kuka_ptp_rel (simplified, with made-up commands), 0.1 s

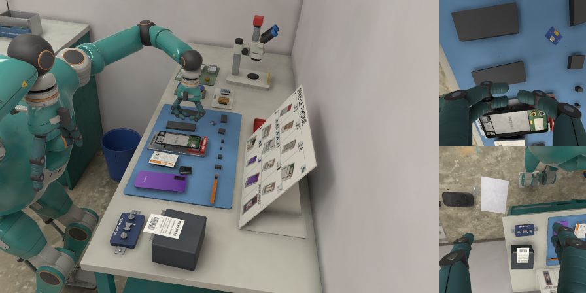R joints 142 95 -61 125 136 -112 -16, 308 -251 275, 0 0 -100, 0 100 0, 126, tips 0 -75 146, 12 74 147, -12 74 147. L joints 99 89 -62 113 -80 92 38, 470 308 57, -2 1 -100, 98 -18 -2, 12, tips 0 15 129, 12 -14 130, -12 -13 130. Torso joints 361. Base. Camera 694 -777 782, -7 79 -60, 98 15 9

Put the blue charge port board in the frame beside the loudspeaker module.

L: PTP_REL {A1 -0.12, A2 -0.95, A3 0.02, A4 -4.84, A5 -0.72, A6 0.68, A7 -7.93}
L: GRIP(12.1)
